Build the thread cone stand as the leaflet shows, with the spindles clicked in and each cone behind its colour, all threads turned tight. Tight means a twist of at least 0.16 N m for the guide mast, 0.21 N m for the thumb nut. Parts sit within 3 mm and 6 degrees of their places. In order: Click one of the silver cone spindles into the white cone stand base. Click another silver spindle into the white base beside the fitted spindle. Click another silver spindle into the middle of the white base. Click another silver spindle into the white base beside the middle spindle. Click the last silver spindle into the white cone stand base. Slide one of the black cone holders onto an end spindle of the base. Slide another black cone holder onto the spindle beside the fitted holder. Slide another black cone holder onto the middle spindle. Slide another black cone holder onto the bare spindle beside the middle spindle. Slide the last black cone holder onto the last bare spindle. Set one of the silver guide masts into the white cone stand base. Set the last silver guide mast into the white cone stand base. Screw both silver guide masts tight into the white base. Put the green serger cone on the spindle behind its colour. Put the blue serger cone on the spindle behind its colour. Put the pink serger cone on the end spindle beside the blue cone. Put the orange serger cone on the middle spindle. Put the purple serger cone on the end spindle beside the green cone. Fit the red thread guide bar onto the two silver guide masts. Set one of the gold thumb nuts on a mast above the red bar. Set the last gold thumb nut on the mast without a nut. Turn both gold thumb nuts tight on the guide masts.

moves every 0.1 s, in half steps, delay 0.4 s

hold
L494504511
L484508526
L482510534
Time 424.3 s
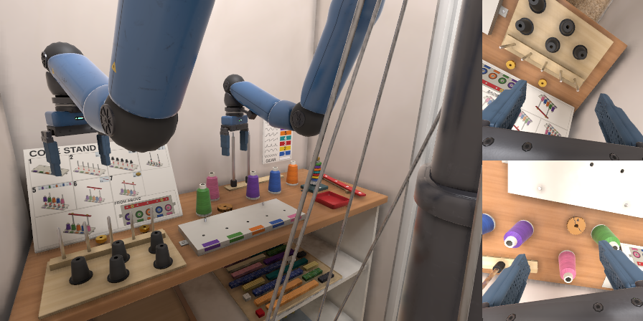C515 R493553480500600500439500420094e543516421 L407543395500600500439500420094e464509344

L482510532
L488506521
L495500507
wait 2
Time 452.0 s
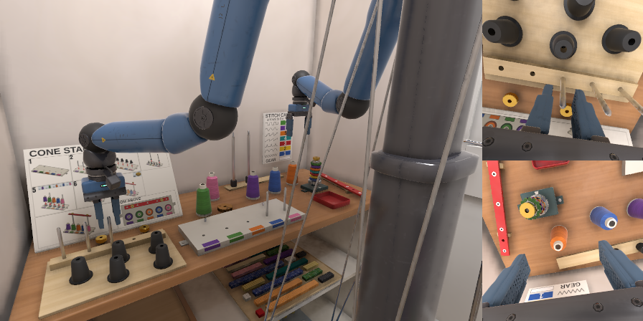C515 R562545534500600500415500448094e588509461 L411588408500600500415500447028e485511383

L500498500500500500472
hold
L500500500
hold
hold
hold
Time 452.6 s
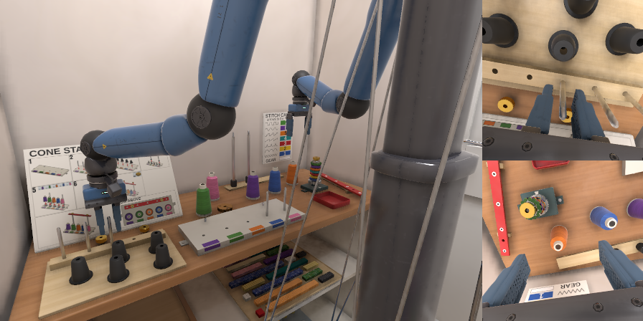C515 R562545534500600500415500448094e588509461 L411590408500600500415500447021e484511383

L501496498
L501474498
L504450500
L523436509
L545432518
L570442524
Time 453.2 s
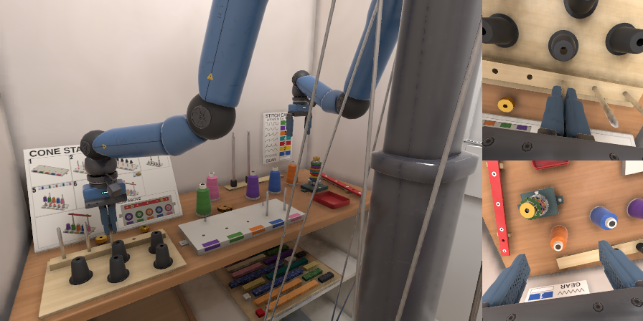C515 R562545534500600500415500448094e588509461 L411589408500600500415500447007e485511382

L589454531
L599466537
L604474538
L604482538
L604488538
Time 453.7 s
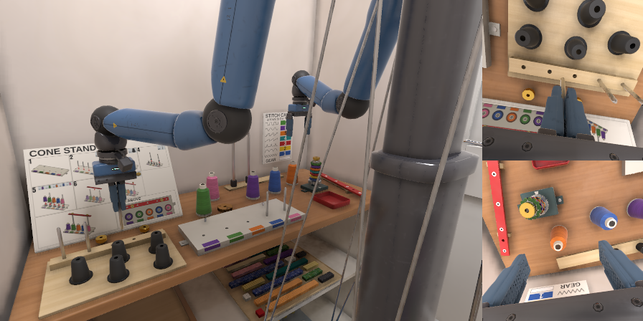C515 R562545534500600500415500448094e588509461 L422573412499600500415499447007e498514379

L605494539
L605498539
L605502539
L606506537
L604512538
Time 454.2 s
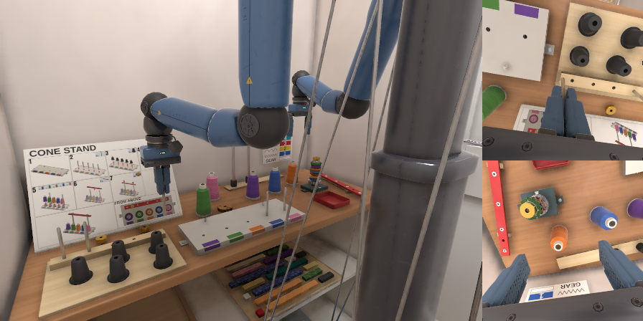C515 R562545534500600500415500448094e588509461 L450567422499600500415499447007e512514370

L604518538
L604524538
L600532535
L591544535
L580554530
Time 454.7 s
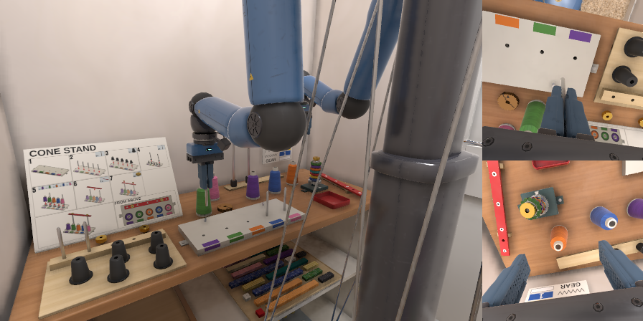C515 R562545534500600500415500448094e588509461 L478569433499600500415499447007e512513360

L552554518
L525544508
L510526504
hold
hold
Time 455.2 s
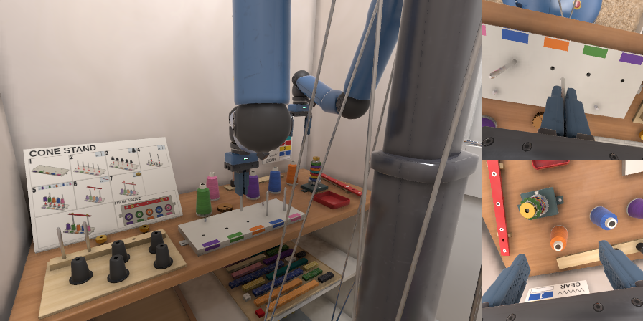C515 R562545534500600500415500448094e588509461 L502580441499600500415499447007e506513362

hold
L500506500
L500514500
L499522502
L500528500
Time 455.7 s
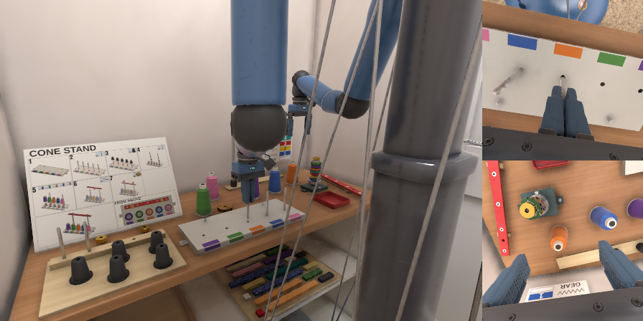C515 R562545534500600500415500448094e588509461 L504584442500600500415500447007e506513363

L500528500
L500524500
L500516500
L500514500
L500506500
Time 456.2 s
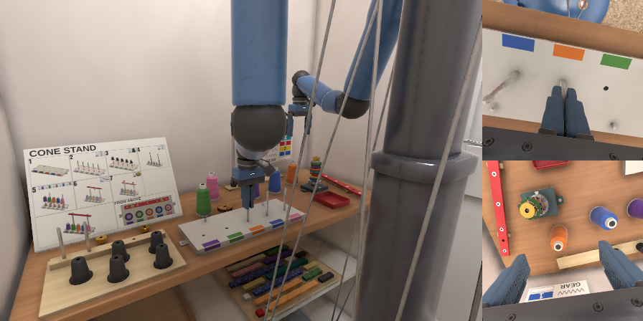C515 R562545534500600500415500448094e588509461 L504590442500600500415500447007e506514364

L500496500
L500494500
hold
hold
L500494500498500499521
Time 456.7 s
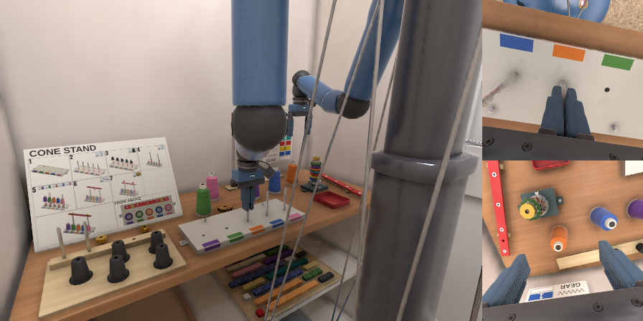C515 R562546534500600500415500448094e588509461 L504591442500600500415500447007e506514364

hold
hold
hold
L501498498
hold
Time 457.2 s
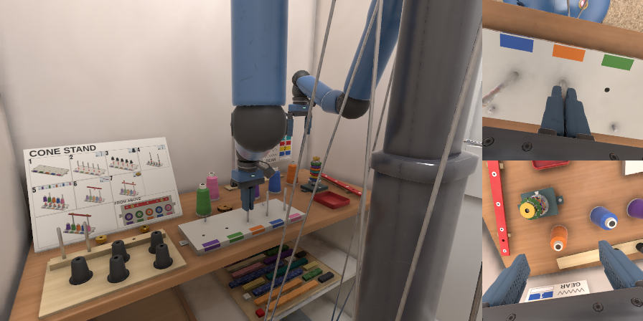C515 R562545534500600500415500448094e588509461 L504591442500600500415500447007e506514364

L501496498500500500500
L500476500
L498454499
L497440498
L487434494
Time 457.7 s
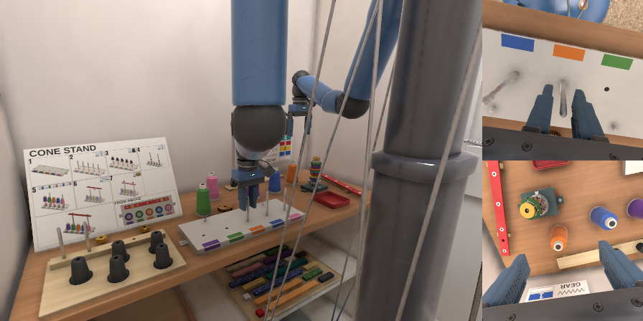C515 R562545534500600500415500448094e588509461 L504590442500600500415500447028e506513364

L463436484
L437440476
L419450467
L408462463
L404470462
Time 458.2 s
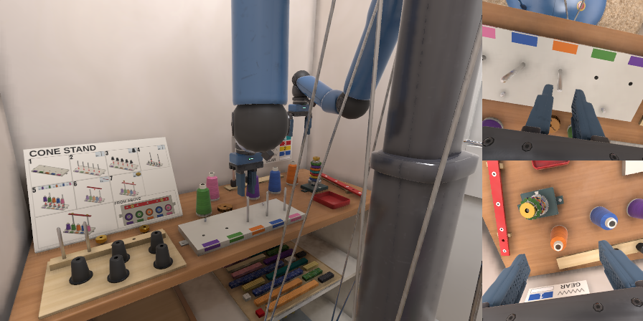C515 R562545534500600500415500448094e588509461 L500574441500600500415500447028e507513361

L402476461
L401480463
L399486462
L397490461
L398492459
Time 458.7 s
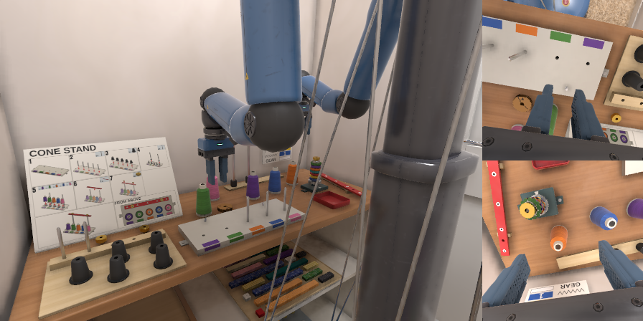C515 R562545534500600500415500448094e588509461 L476563431501600500415501447028e514513361

L398494459
L398498459
L397502461
L397504461
L397508461
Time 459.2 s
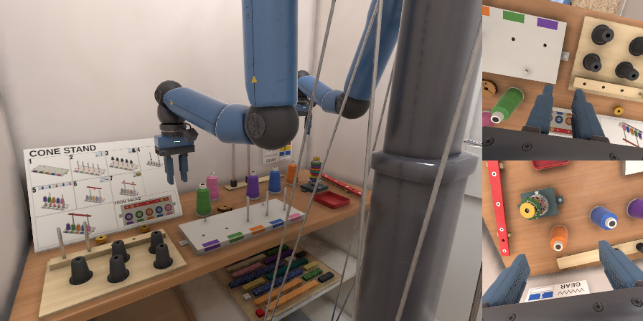C515 R562545534500600500415500448094e588509461 L449560420501600500415501447028e511514372

L397514461
L400520460
L402526461
L409538465
L423548469
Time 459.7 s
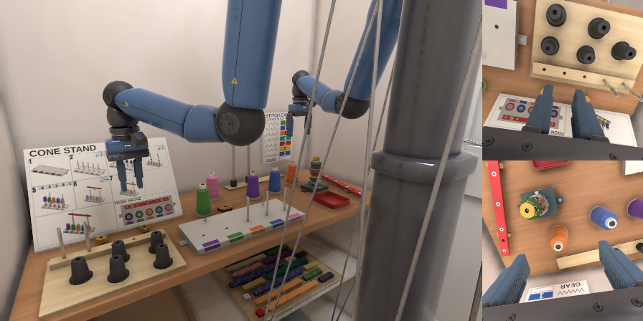C515 R562545534500600500415500448094e588509461 L421562410501600500415501447028e495513380

L449548480
L475540492
L493522496
L498506499
L500500500
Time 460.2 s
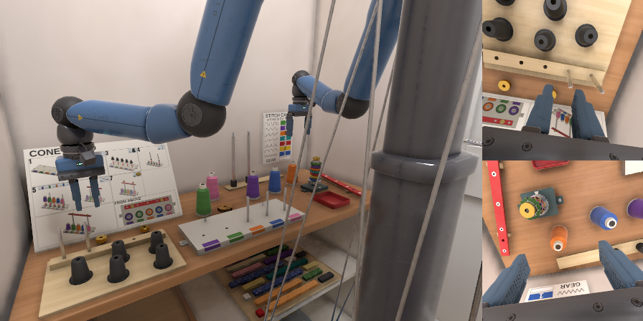C515 R562545534500600500415500448094e588509461 L400572401501600500415501447028e477509382

hold
L500504500
L500518500
L500534500
L500546500
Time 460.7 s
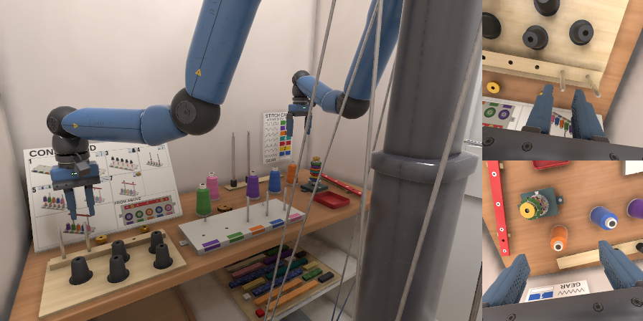C515 R562545534500600500415500448094e588509461 L399575401500600500415500447028e476509382

L500552500
L501546498
L501534498
L500518500
hold
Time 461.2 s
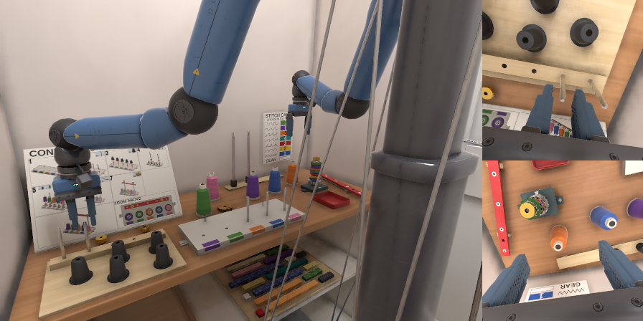C515 R562545534500600500415500448094e588509461 L399585401500600500415500447028e475508383

hold
L500500500500500500472
hold
L500498500
hold
hold
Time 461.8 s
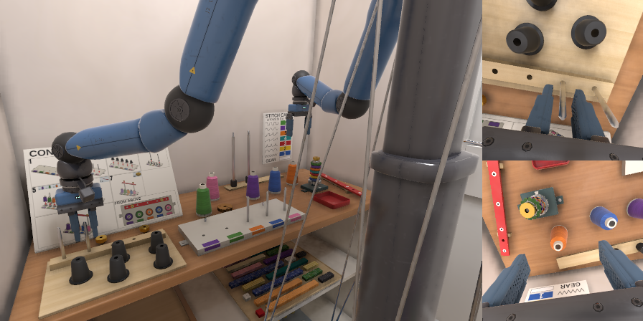C515 R562545534500600500415500448094e588509461 L399590401500600500415500447028e473508383

hold
L500496500
L500476500
L504454500
L519438507
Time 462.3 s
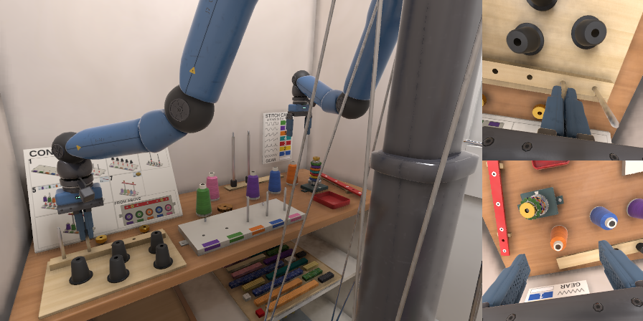C515 R562545534500600500415500448094e588509461 L399590401500600500415500447007e473508383

L541434513
L565440521
L583452530
L594464534
L598474534
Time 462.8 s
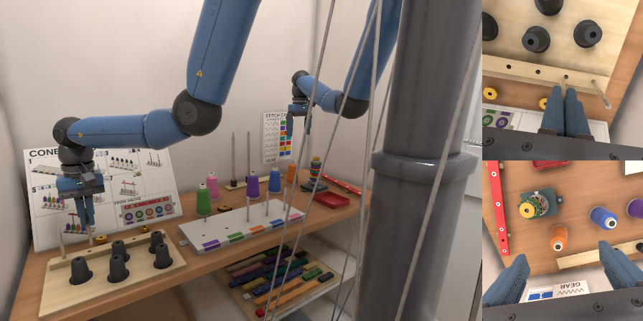C515 R562545534500600500415500448094e588509461 L403578402500600500415500447007e480510382

L600482533
L601488534
L601494534
L601498534
L600502535
